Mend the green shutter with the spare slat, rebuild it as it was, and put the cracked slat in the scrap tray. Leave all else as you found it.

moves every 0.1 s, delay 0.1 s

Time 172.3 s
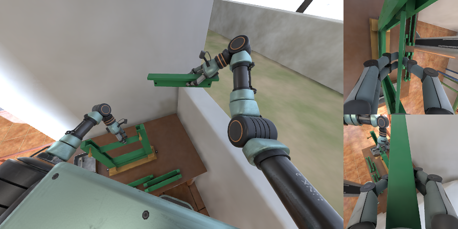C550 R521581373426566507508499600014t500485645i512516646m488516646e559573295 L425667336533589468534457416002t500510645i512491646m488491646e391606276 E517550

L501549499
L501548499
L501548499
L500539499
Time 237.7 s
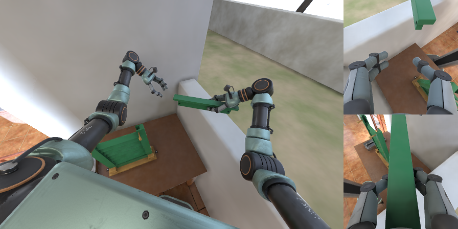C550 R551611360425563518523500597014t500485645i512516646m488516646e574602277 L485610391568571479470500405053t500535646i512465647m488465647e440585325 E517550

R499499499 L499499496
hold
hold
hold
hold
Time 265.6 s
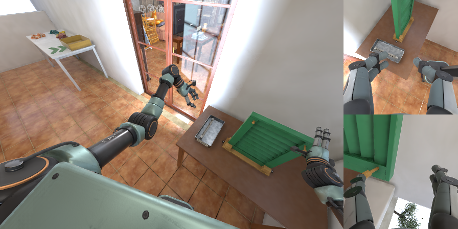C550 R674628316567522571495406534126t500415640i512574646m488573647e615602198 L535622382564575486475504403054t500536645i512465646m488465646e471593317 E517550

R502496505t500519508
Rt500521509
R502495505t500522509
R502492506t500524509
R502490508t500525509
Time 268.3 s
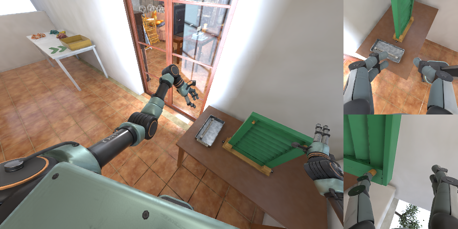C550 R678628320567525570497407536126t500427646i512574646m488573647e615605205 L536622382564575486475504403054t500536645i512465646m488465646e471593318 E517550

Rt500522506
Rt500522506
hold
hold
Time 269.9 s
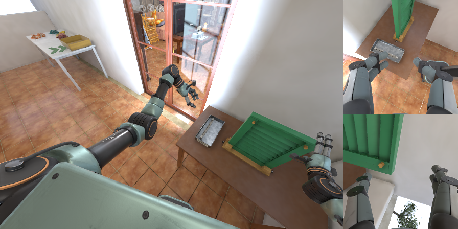C550 R666626307566520572493405532126t500425645i512574646m488573647e620591189 L535623381564575486475503403054t500536645i512465646m488465646e470594316 E517550

hold
hold
hold
R499498498
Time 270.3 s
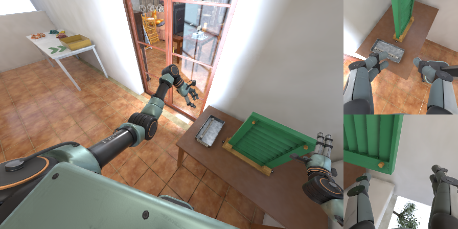C550 R666626307566520572493405532126t500425645i512574646m488573647e620590189 L535622381564575486475504403054t500536645i512465646m488465646e470594316 E517550

hold
hold
hold
hold
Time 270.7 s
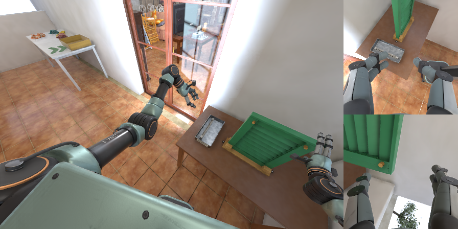C550 R666626306566520572493405532126t500425645i512574646m488573647e620590188 L535623381564575486475503403054t500536645i512465646m488465646e470594316 E517550

hold
hold
hold
hold
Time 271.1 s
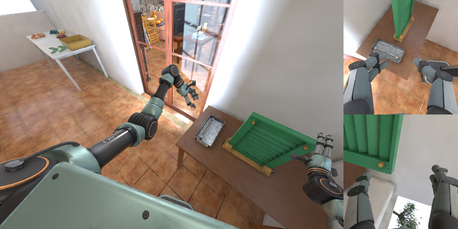C550 R666626306566520572493405532126t500425645i512574646m488573647e620590188 L535622381564575486475503403054t500536645i512465646m488465646e470594316 E517550

hold
hold
hold
hold
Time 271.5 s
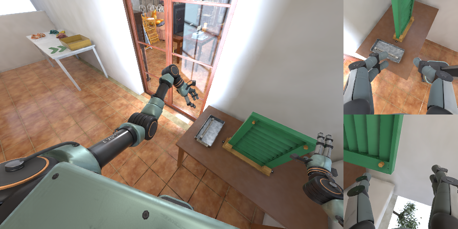C550 R666626306566520572493406532126t500425645i512574646m488573647e620590188 L535622381564575486475503403054t500536645i512465646m488465646e470594316 E517550

done
